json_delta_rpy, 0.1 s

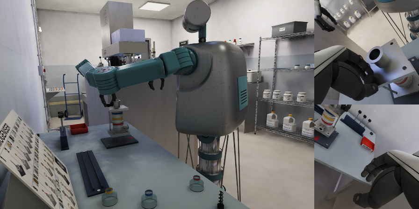R 421 -128 258, 0 0 -100, 71 71 0, 38, tips 14 20 124, 24 73 125, 7 73 125. L 469 269 207, 0 0 -100, 23 97 0, 18, tips 17 -31 124, 24 -64 125, 5 -63 125. Base. Camera -372 1018 393, 56 -81 -18, -82 -57 -3

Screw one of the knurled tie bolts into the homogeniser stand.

{"left": {"position": {"x": -0.4, "y": -0.1, "z": -0.3}, "rotation": {"roll": 0.0, "pitch": 0.0, "yaw": 10.7}}}
